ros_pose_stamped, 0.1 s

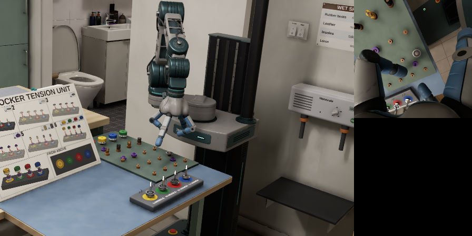R 353 78 94, 2 1 -100, -25 97 0, 38, tips 0 -28 127, 124 0 138, 0 28 128, -124 0 139. Base. Camera 1753 1059 722, -78 -54 -31, -59 80 9
pose: {position: {x: 0.3532, y: 0.0775, z: 0.0936}, orientation: {x: -0.124, y: 0.992, z: 0.002, w: 0.013}}
gripper: {position: 0.0379}
thumb: {thumb_x: 0.0000, thumb_y: -0.0284, thumb_z: 0.1274}
index: {index_x: 0.1239, index_y: 0.0000, index_z: 0.1378}
middle: {middle_x: 0.0000, middle_y: 0.0284, middle_z: 0.1277}
ring: {ring_x: -0.1236, ring_y: 0.0000, ring_z: 0.1385}
base: {forward: 0.0000, left: 0.0000, turn_left: 0.000}

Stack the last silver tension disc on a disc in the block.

pose: {position: {x: 0.3322, y: 0.0601, z: 0.0695}, orientation: {x: -0.124, y: 0.992, z: 0.001, w: 0.008}}
gripper: {position: 0.0381}
thumb: {thumb_x: 0.0000, thumb_y: -0.0288, thumb_z: 0.1271}
index: {index_x: 0.1231, index_y: 0.0000, index_z: 0.1385}
middle: {middle_x: 0.0000, middle_y: 0.0280, middle_z: 0.1275}
ring: {ring_x: -0.1238, ring_y: 0.0000, ring_z: 0.1381}
